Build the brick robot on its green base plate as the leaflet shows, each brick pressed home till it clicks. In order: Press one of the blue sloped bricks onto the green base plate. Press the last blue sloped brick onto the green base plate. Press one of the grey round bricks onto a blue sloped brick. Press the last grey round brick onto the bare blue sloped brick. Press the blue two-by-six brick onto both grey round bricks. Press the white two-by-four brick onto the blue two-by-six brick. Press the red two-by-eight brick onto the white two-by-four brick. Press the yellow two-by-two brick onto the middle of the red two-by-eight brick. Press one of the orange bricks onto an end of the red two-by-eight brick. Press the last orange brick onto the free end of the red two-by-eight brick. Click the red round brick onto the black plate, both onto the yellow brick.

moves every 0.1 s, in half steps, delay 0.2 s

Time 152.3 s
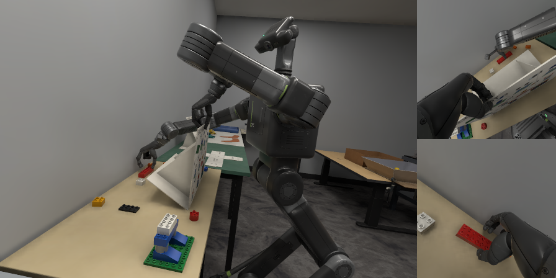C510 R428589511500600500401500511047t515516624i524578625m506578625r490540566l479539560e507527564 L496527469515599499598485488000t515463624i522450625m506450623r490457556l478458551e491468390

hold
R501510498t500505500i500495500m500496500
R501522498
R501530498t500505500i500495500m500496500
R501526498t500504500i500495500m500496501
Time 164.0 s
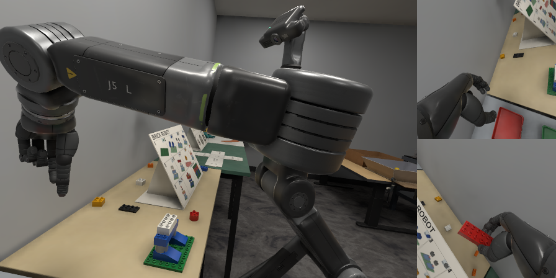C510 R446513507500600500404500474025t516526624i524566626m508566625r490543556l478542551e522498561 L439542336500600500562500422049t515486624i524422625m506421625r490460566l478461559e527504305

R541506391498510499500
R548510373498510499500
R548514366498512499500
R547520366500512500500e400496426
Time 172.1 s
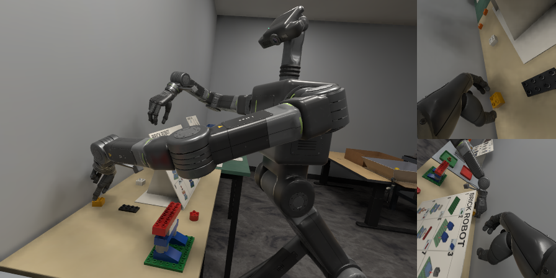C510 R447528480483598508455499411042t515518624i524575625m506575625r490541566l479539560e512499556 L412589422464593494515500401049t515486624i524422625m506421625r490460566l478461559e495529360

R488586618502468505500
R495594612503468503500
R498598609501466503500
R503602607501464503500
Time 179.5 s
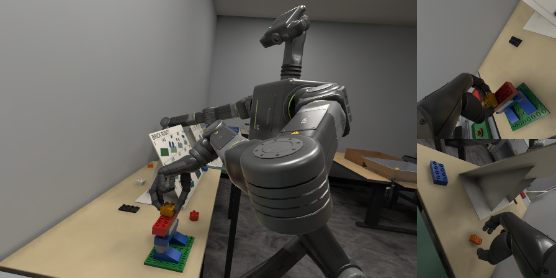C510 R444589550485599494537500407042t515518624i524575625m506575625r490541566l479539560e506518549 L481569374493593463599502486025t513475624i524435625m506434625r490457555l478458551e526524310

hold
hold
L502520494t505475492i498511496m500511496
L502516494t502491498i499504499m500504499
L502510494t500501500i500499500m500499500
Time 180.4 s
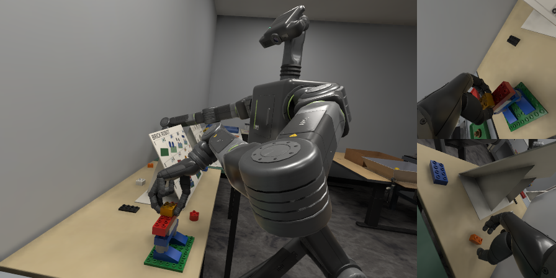C510 R444589550485599494537500407042t515518624i524575625m506575625r490541566l479539560e506518549 L481572373494593463599500485030t511478624i524434625m506433625r490457555l478458551e527525310

L503494499506500500500t502504500i500493500m500493500r500501502l501503503
L501494496514500497500t503502500r500502506l500501504
L500492494525500497500t503500500r500501504l500501503
L499488491534500496500r500503504l501500505
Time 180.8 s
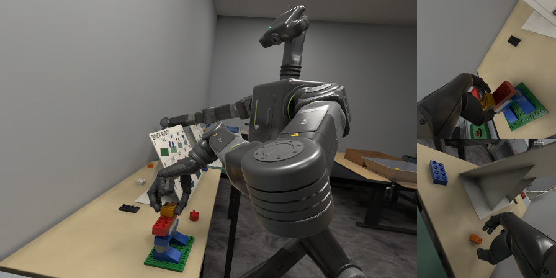C510 R444589550485599494537500407042t515518624i524575625m506575625r490541566l479539560e506518549 L481571374494593464599501485039t512482624i524428625m506428625r490458557l478460552e527524310

L499488491539500494500r500502503
L501490492537500493500t501499501m500500501r500501503l501500504
L501492492533500494500l500500502
L500494494520500497500r500500502
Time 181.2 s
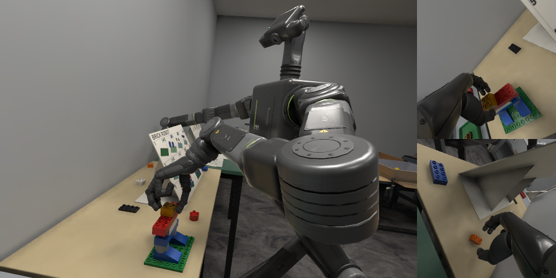C510 R444589550485599494537500407042t515518624i524575625m506575625r490541566l479539560e506518549 L481569373497599484599500485041t514482624i524426625m506425625r490461563l479461557e537521303

Lr500499501
Lr500499501
Lr500499501
hold
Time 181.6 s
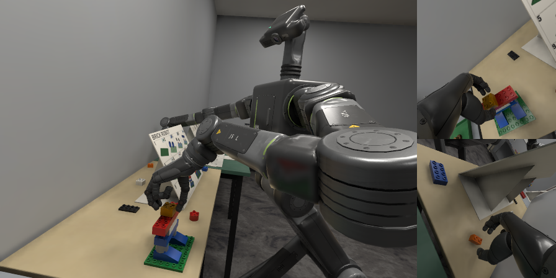C510 R444589550485599494537500407042t515518624i524575625m506575625r490541566l479539560e506518549 L481568373500600500599500485040t515481625i524426625m506425626r490461565l478461559e544518300

Lt500494500i500504500m500506500
L501500496
Lt500495500i500504500m500506500
L501502496t500495500i500504500m500506500
Lt500500499i500504500m500501499
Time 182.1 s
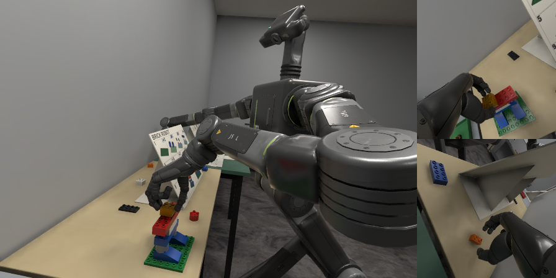C510 R444589550485599494537500407042t515518624i524575625m506575625r490541566l479539560e506518549 L481568373500600500599500485032t515476625i524429625m506430626r490460566l479461559e544518299

L501500496i500502500m500500499
Lt501486497i499504499m500507498r500500499l500500499
Lt502474493i499509498m500513496r500500497l500500497
Lt503466487i498515495m499517493l501500497
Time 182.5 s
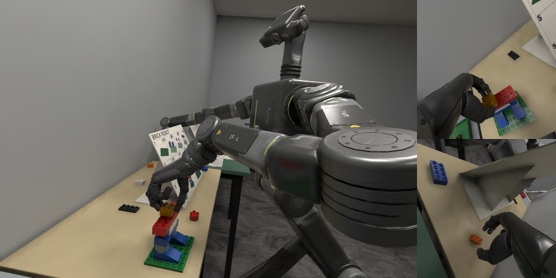C510 R444589550485599494537500407042t515518624i524575625m506575625r490541566l479539560e506518549 L481568373500600500599500485030t515477624i524432625m506431625r490460566l479461559e544518299

Lt503468488m499517493r500500497
Li498516495m499518493r500500497l501499498
Ll501499498
Lr500500497l500500498
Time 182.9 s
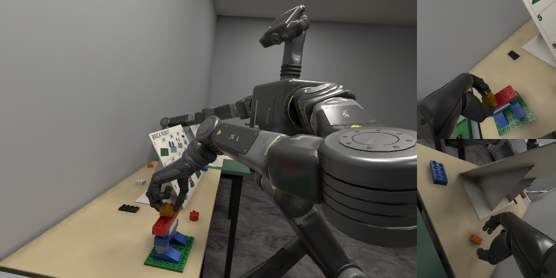C510 R444589550485599494537500407042t515518624i524575625m506575625r490541566l479539560e506518549 L481568372500600500599500486026t516473624i524432625m506432625r490460563l479461556e544518299

Li498515495l500500498
L501496498t502468488r500499497l500500498
L501494498
L503494503502502501500m500517493r500499498l500499498
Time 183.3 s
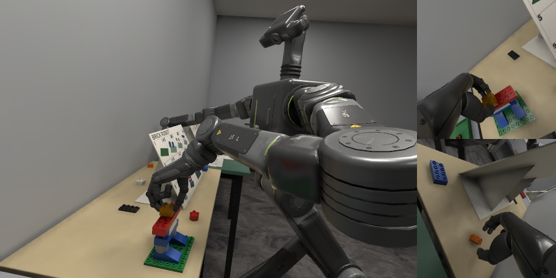C510 R444589550485599494537500407042t515518624i524575625m506575625r490541566l479539560e506518549 L481568372500600500599500486026t516473624i523433625m506433626r490460559l479460553e544518299

L504496506502504501500
L505500504
L502504501r500499499l500499499
L503506499
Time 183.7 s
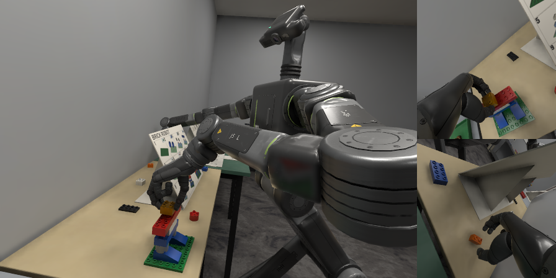C510 R444589550485599494537500407042t515518624i524575625m506575625r490541566l479539560e506518549 L481568373500600500599500484026t516473624i523433625m507433625r490459557l478459551e544518299

L501508498
L501514498
L501520496
L501526496
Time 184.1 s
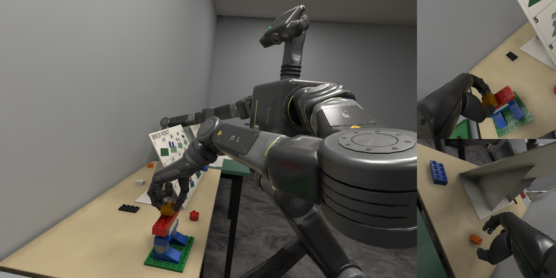C510 R444589550485599494537500407042t515518624i524575625m506575625r490541566l479539560e506518549 L481569374499600500599501484026t515474624i523433625m507433625r490458556l478458551e544518299

L501532496e497504503
L501534496e497504501
L502532494500500496500e499508502
hold
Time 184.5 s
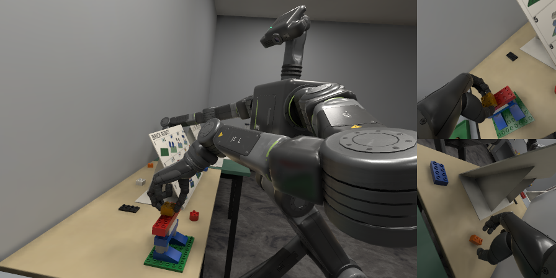C510 R445589550485599494537500407042t515518624i524575625m506575625r490541566l479539560e506518549 L481569374498600500599502484025t515474624i523434624m507434624r490458556l478458551e544518299

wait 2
L504526495
L504520495
L502512494
L504506495
L503502497
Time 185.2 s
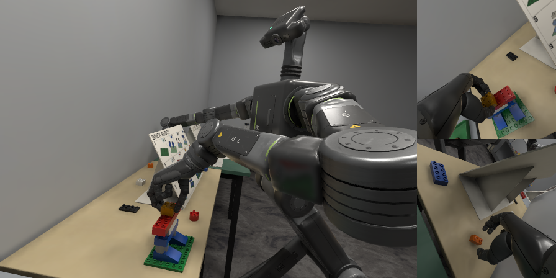C510 R444589550485599494537500407042t515518624i524575625m506575625r490541566l479539560e506518549 L481570374498600500599502483025t515474624i523434624m507434624r490458556l478458551e544518299

L501498496
hold
hold
L503500499
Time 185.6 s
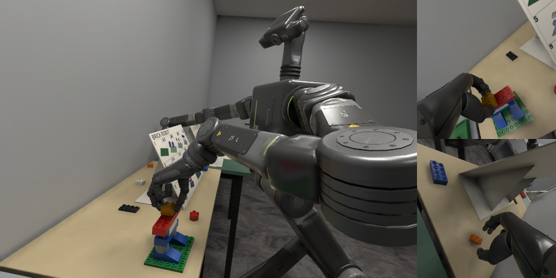C510 R444589550485599494537500407042t515518624i524575625m506575625r490541566l479539560e506518549 L481569374500600500599500483026t515474624i523434624m507434625r490458556l478458551e544518299

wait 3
L501500498
L501502498
hold
L501504498
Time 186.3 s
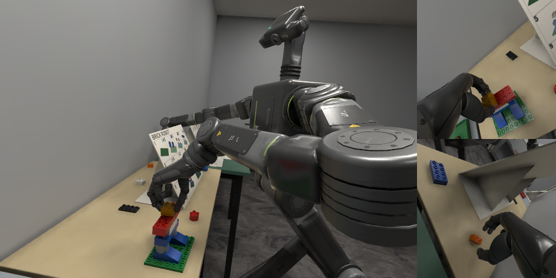C510 R444589550485599494537500407042t515518624i524575625m506575625r490541566l479539560e506518549 L481569373500600500599500484026t515474624i523434624m507434625r490458556l478458551e544518299

L501506498
L501508498
L501512496
L501518496
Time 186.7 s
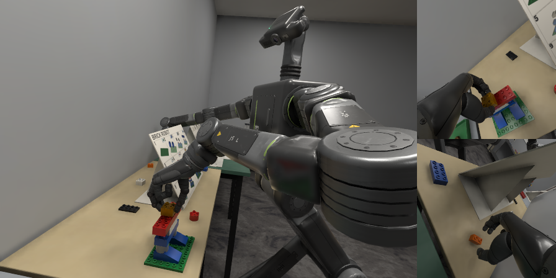C510 R444589550485599494537500407042t515518624i524575625m506575625r490541566l479539560e506518549 L481569373500600500599500484026t515474624i523434624m507434625r490458556l478458551e544518299

L501522496
L502524494
L502524494
hold
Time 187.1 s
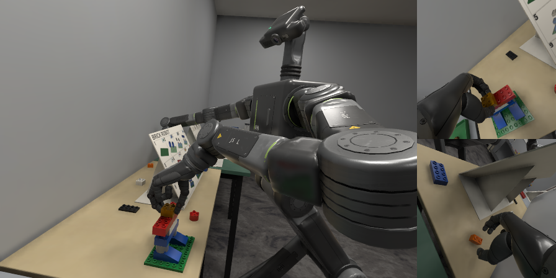C510 R444589550485599494537500407042t515518624i524575625m506575625r490541566l479539560e506518549 L481570373499600500599501484025t515475624i523434624m507434624r490458556l478458551e544518299

hold
R502506501500494500500t500504500i500496500m500496500 L502520494t501482496i499507499m499508498
R506516502500488500500 L502516494t500499500i500500501m500501500
R506526502500486500500t500504500i500496500m500496500 L502508494t500501500i500499500m500499500
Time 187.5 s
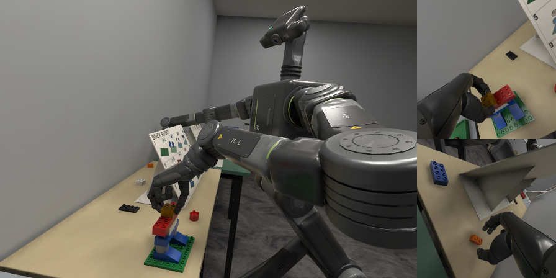C510 R444589551484599494537500407042t515518624i524575625m506575625r490541566l479539560e506518549 L481571373498600500599502483026t515475624i523434624m507434624r490458556l478458551e545518299

R506526502500488500500t500504500i500496500m500496500 L501500496t500501500i500499500m500499500
R504518500i500496500m500496500 L501492496t500502500i500498500m500499500
R504508500t500503500i500496500m500496500 L503490499t500502500i500498500m500498500
Rt500503500i500496500m500496500 L503482499t500509499i500491500m500492500r500500503l500502503
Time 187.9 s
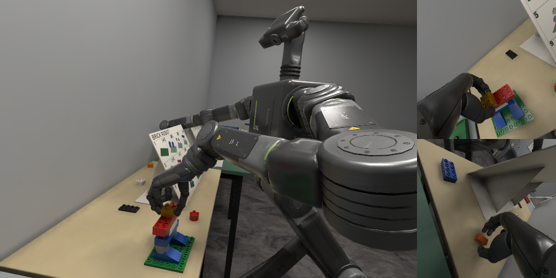C510 R446594551485599492545500411031t515523624i524569625m506569625r490541566l479539560e503521546 L481571373500600500599500484030t515477625i523432625m507432625r490458556l478458551e545518299

Rt500504500i500496500m500496500 L501470498i500490500m500490500r500501504
Ri500496500m500496500 L492454488500506500500t500506500i500493500r500502507l501502506
Rt499504500i500496500m500496500 L478444474500514500500t500501500m499497500l500500504
Rt499504500i500496500m500496500 L450442448500528500500r500500504l500500502
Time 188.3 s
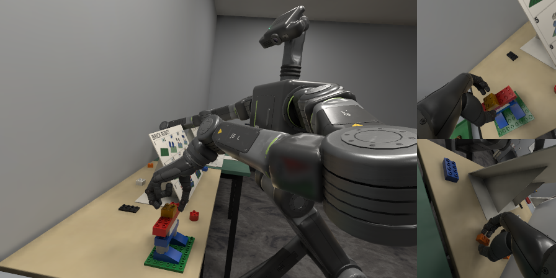C510 R446595551485599492545500411022t516527624i524564625m506564625r490541566l479539560e502522545 L481567373500600500599500483047t515485624i523422625m507423625r490459559l478460553e544517299

Rt500504500i500496500m500496500 L424444425500542500500r500500502l500500502
R501496498t500504500i500495500m500496500 L403446408500550500500r500500502
R499492497t500499500i500495500m500496500 L392448404502552501500
R497476492499502502500t501508498i499497499m500497499r500500499l500500499e511480515 L389452405502552501500l501500501
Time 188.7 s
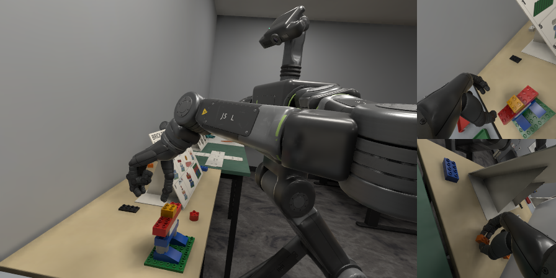C510 R446595551485599492545500411014t515531624i524559625m506560625r490541566l479539560e502522545 L470556361500600499592499462049t515485624i523421625m506422625r491460565l478460558e548510297

R494456483499506504500t502518494i498495497m500495496r500500497l500500497 L393454411500550500500l501501501
R491430462498516506500t503525491i498492496m499492495l501500497 L411462426499544502500
R486410443496522509500t502522492i498490496r500500497 L431470441499536502500l500500501
R488392427495526513500i498489496m499490496r500500497l501501498 L455478456499524502500
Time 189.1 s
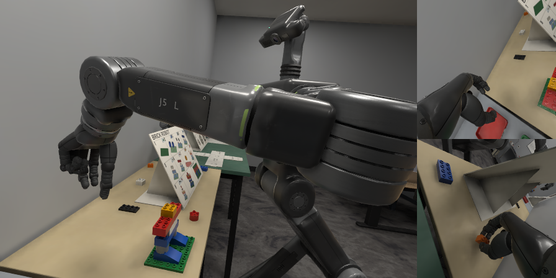C510 R444589549483598492543500410011t515533624i524559625m506559625r490541564l478539558e505518548 L448546343501600500574499432049t515485624i523421625m506422625r490460566l479461559e538508300

R490382416494528515500l501501498 L473484470499514502500
R497380411494528515500r500500497l500500498 L489494485499506502500
R500380408495526513500l500500498 L497498492
R508384404496522511500r500501497l500500498
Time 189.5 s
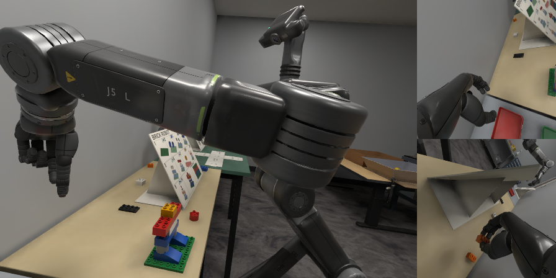C510 R441568534474596494525501403011t515533624i524558625m505559625r490541561l479540555e518509558 L439542335500600500562500422049t515485624i523421625m506422625r490460566l479461560e527508305

R512386399498518510500
R518392395499514508500r500501498l500501498e509476506
R523400393498512506500e494480498 Le501494498
R528412386497510501500r499501498e478488491
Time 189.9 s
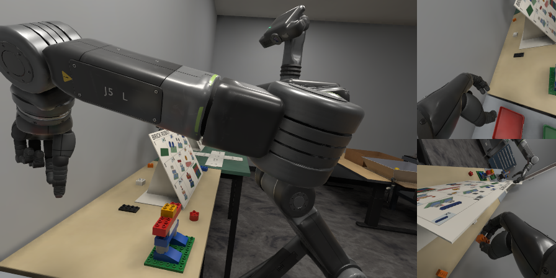C510 R442544514465594497511501401011t515533624i524558625m505559625r490541558l479540553e526503562 L438542335500600500562500422049t515485624i523421625m506422625r490460566l479461560e526508306

R533420380498508499500e463490485
R538436375499506497500e452488479
R543450369500502496500e442486473
R547472366500500494500
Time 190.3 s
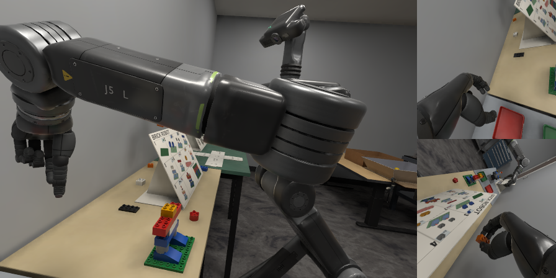C510 R448527491464593499504500400011t515533624i524558625m505559625r490542556l478541551e522500561 L438542335500600500562500422049t515485624i523421625m506422625r490460566l479461560e526507306

R547490364499500491500
R549510365499502491500
R550524367499502491500
R550540369499504491500e421500428
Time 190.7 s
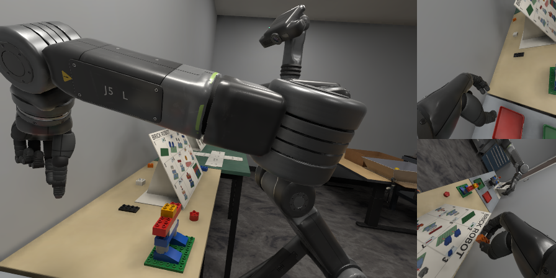C510 R457523464469595499503500400011t515533624i524558625m505559625r490542556l478541551e508498553 L438542335500600500562500422049t515485624i523421625m506422625r490460566l479461560e526507306

R548550373499504491500
R547560376498506493500
R545566380498508493500
R543572381498512493500
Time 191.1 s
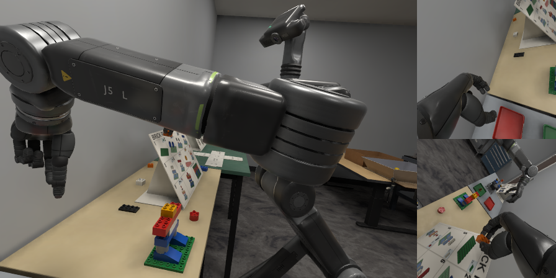C510 R467532437475597501501501400011t515533624i524558625m505559625r490542556l478541551e492498538 L438542334500600500562500422049t515485624i523421625m506422625r490460566l479461560e526507306

R540576382498514495500e445536384
R539578384497514497500
R537578390499512497500
R532568403499510497500
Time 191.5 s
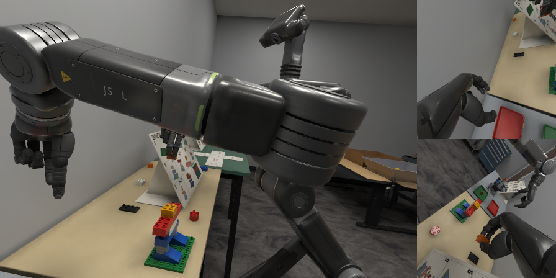C510 R476547412479598502493500400011t515533624i524558625m505559625r490542556l478541551e479504517 L438543334500600500562500422049t515485624i523421625m506422625r490460566l479461560e526507306

R526558418499508497500
R519546436497506497500
R512536453499504497500
R508524469499504497500
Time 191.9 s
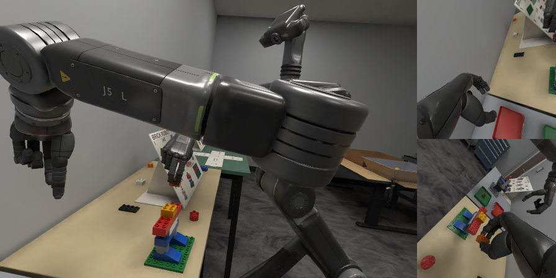C510 R483561391483598503487500401011t515533624i524558625m505559625r490542556l478541551e474515491 L438542334500600500562500422049t515485624i523421625m506422625r490460566l479461560e526507306

R506514479
R504506491
R501502498t501520493i498489496r500501500l500501500
hold
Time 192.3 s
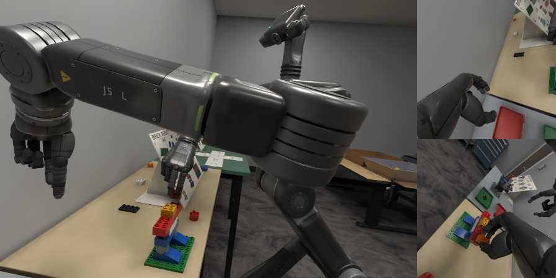C510 R484565386484599503485500401011t515533624i524558625m505559625r490542556l478541551e475518486 L438542334500600500562500422049t515485624i523421625m506422625r490460566l479461560e526507306

hold
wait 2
R503498503 L503496503
R502498507 L502494505
hold
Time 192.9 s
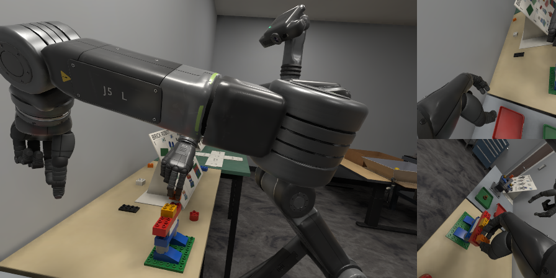C510 R484565386484599503485500401011t514533624i524558625m505559625r490543556l478542551e475518485 L438542334500600500562500422049t515485624i523421625m506422625r490460566l479461560e526507306

L502496505
hold
hold
R502500501
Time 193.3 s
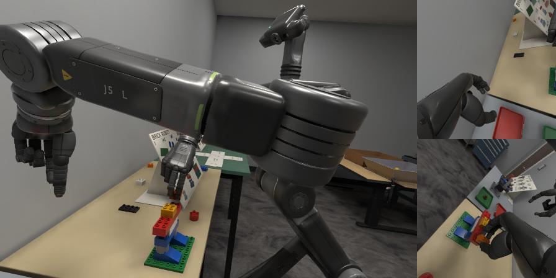C510 R484565387484599502485500401011t514533624i524558625m505559625r490543556l478542551e475519486 L438542335500600500562500422049t515485624i523421625m506422625r490460566l479461560e526507306

R504502500499498502500
R508504497
R508506497497498501500
R504508500
R501506503
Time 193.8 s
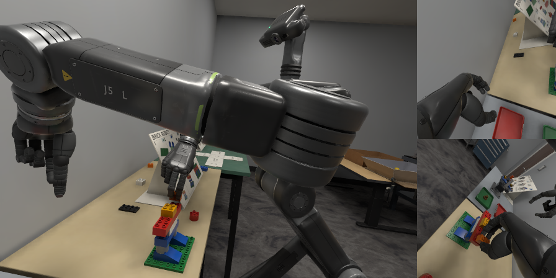C510 R484566386483599502486500401011t514533624i524558625m505559625r490543556l478542551e475519486 L438542335500600500562500422049t515485624i523421625m506422625r490460566l479461560e526507306

R499504502
R501504503
R501504503e499496497
R501506503
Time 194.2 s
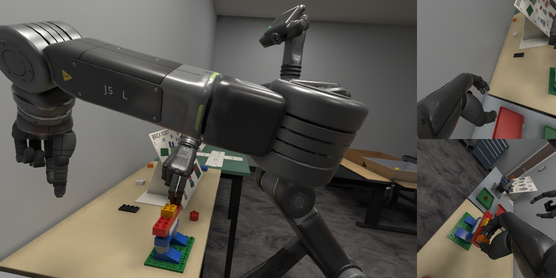C510 R484567386483599501486499401011t514533624i524558625m505559625r490543556l478542551e475520486 L438542335500600500562500422049t515485624i523421625m506422625r490460566l479461560e526507306

R501508503
R501514503
R501518503
R501516503
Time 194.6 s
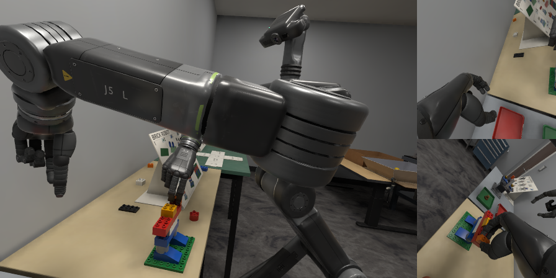C510 R485569386483599501486499401010t514533624i524558625m505558625r490543556l478542551e475520486 L439542335500600500562500422049t515485624i523421625m506422625r490460566l479461560e526507306

hold
hold
R501510503t501511497i499495498m500496498
R501508503t500501500i500501500m500500501
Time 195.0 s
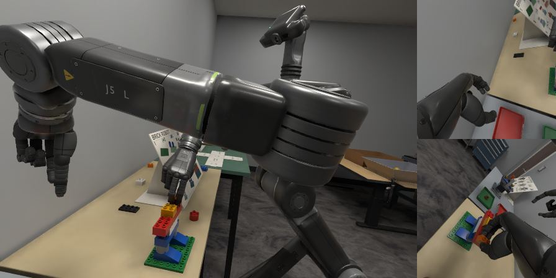C510 R485569386483598501486498401010t514532624i523557625m505558624r490543556l478542551e475521486 L439542335500600500562500422049t515485624i523421625m506422625r490460566l479461560e526507306

R501504503t500499500m500501500
R503498503t500499500i500502500m500502500
R502494505t500499499i500503500m500502499
R503490503t500498500i500504501m500503500
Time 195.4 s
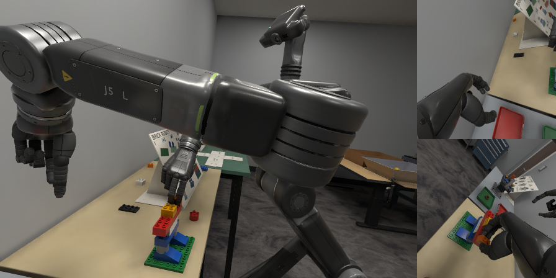C510 R484570385483599501486499401014t514530624i523558624m505559625r490543556l478542551e475521486 L438542335500600500562500422049t515485624i523421625m506422625r490460566l479461560e526507306

R501478503t501493500i500510501m500509501r500498503l501498502
R500468504t501490500i500513500m500513501r500497504l500499503
R495454519t501492500i500510500r500498507l501498505
R487444538501498503500m501506500l500499504
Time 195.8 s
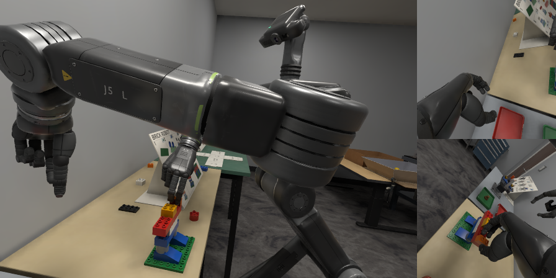C510 R485567386483599501486499401026t514525624i523566625m505566625r490542558l478541552e475520486 L438542335500600500562500422049t515485624i523421625m506422625r490460566l479461560e526507306

R470430570500496504500r500500504
R460420596500496504500i500501500l500500502
R453414613500496504500r500500502e514438617
R452416616501496503500l501500502e526440620
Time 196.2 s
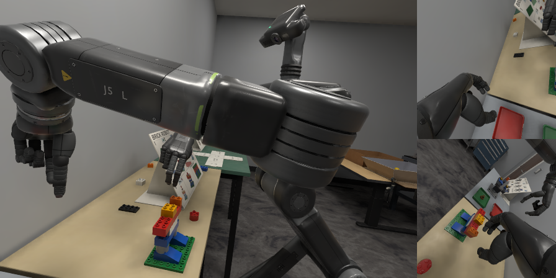C510 R480555395481598501488499401040t515519624i523574625m506574625r490540564l478540557e474513493 L438542335500600500562500422049t515485624i523421625m506422625r490460566l479461560e526507306

R451418618501496503500
R450422620500498504500
R449428624500498504500
R449436628500498504500
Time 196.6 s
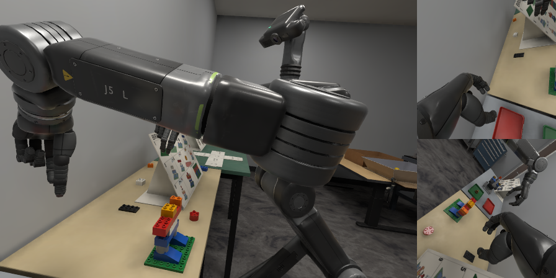C510 R470539419478598501490498400040t515519624i523574625m506574625r490540566l479539559e479502517 L438542335500600500562500422049t515485624i523421625m506422625r490460566l479461560e527507306

R449446635500498504500
R450456637500498504500e576490586
R451472640500498504500
R452486642502498505500
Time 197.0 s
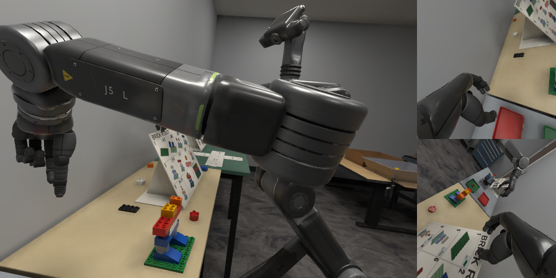C510 R459526445474597500492498400040t515519624i523574625m506574625r490540566l479540559e492498539 L439542335500600500562500422049t515485624i523421625m506422625r490460566l479461560e527507306

R454506643503496503500
R458518640500494504500
R460536639500494504500
R462552634500492504500
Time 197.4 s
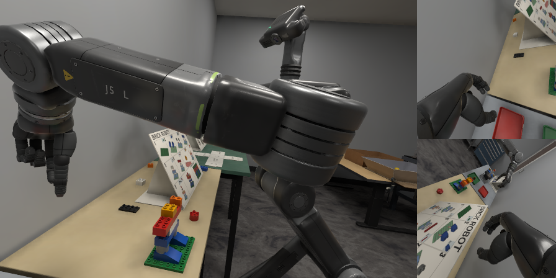C510 R449525473472596500494498400040t515519624i523574625m506574625r490540566l479540559e508499553 L439542335500600500562500422049t515485624i523421625m506422625r490460566l479461560e526507306

R465568628502492505500e543508521
R467578622502490505500e533508515
R468588614502490505500e520512508
R468598608501492503500e502516501
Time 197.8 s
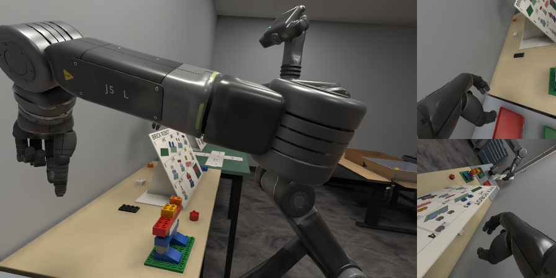C510 R441537500469595498499498400040t515519624i523574625m506574625r490540566l479540559e519502560 L438542335500600500562500422049t515485624i523421625m506422625r490460566l479461560e526507306

R470606598501492503500
R471612590503492503500
R473616580502494505500
R475612568
